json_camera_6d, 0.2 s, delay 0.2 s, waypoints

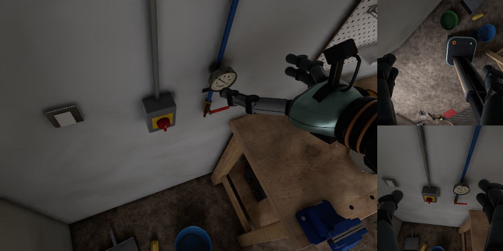R 120 -74 383, -45 -46 77, 88 -40 27, 115, tips 0 -67 146, 12 65 147, -12 65 147. L -168 727 216, -8 50 86, 40 -78 49, 126, tips 0 75 145, 12 -74 147, -12 -74 147. Camera 1865, 9 -50 -86
{"right": {"position": [0.120, -0.074, 0.383], "rotation": [-0.182, -0.796, -0.577, 0.876, -0.398, 0.272], "gripper": 0.115, "thumb": [0.000, -0.067, 0.146], "index": [0.012, 0.065, 0.147], "middle": [-0.012, 0.065, 0.147]}, "left": {"position": [-0.168, 0.727, 0.216], "rotation": [-0.914, -0.383, 0.131, 0.396, -0.778, 0.487], "gripper": 0.126, "thumb": [0.000, 0.075, 0.145], "index": [0.012, -0.074, 0.147], "middle": [-0.012, -0.074, 0.147]}}

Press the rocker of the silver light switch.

{"right": {"position": [0.048, -0.101, 0.412], "rotation": [-0.150, -0.871, -0.468, 0.788, -0.391, 0.476], "gripper": 0.088, "thumb": [0.000, -0.055, 0.146], "index": [0.012, 0.048, 0.147], "middle": [-0.012, 0.048, 0.147]}, "left": {"position": [-0.170, 0.727, 0.217], "rotation": [-0.914, -0.383, 0.131, 0.396, -0.778, 0.487], "gripper": 0.126, "thumb": [0.000, 0.075, 0.145], "index": [0.012, -0.074, 0.147], "middle": [-0.012, -0.074, 0.147]}}
